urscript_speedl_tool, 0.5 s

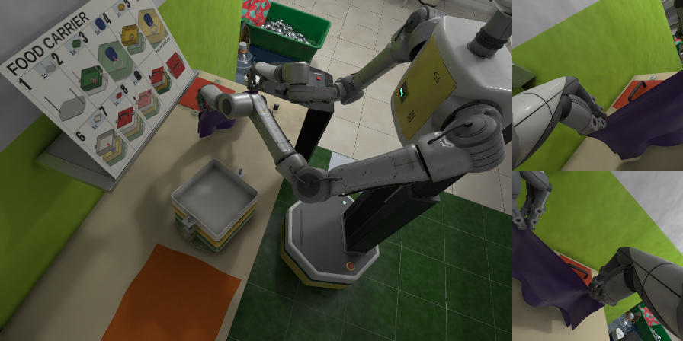R 93 830 951, -28 94 19, -77 -34 53, 0, tips 17 40 135, 24 52 135, 7 53 136, -11 51 132. L -69 827 814, -22 94 26, 61 34 -72, 0, tips 16 -38 135, 24 -52 135, 6 -53 137, -11 -52 132. Base. Camera 1817, 11 83 54, 99 -14 0

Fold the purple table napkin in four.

speedl(in_tool([0.004, -0.024, 0.012, 0.00, 0.00, 0.00]), a=5) # right
rq_move(255) # right
set_thumb([0.000, 0.000, 0.000]) # right
set_index([0.000, 0.000, 0.000]) # right
set_middle([0.000, 0.000, 0.000]) # right
set_ring([0.000, 0.000, 0.000]) # right
speedl(in_tool([0.000, 0.024, 0.013, 0.00, 0.00, 0.00]), a=5) # left
rq_move(255) # left
set_thumb([0.000, 0.000, 0.000]) # left
set_index([0.000, 0.000, 0.000]) # left
set_middle([0.000, 0.000, 0.000]) # left
set_ring([0.000, 0.000, 0.000]) # left
set_base([0.000, 0.000, 0.000])
